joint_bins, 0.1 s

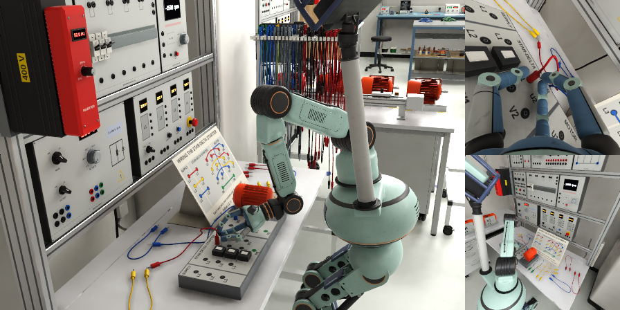R joints -50 51 137 18 -87 75, 331 369 83, 79 53 -31, 60 -78 19, 17, tips 0 -33 146, 7 2 146, -9 5 147. Torso joints 219. Base. Camera -196 1634 881, 33 -87 -36, -94 -34 -3

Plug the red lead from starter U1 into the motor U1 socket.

126 114 134 131 146 126 33 128 127 129 128 129 128 128 128 128 128 128 128 128
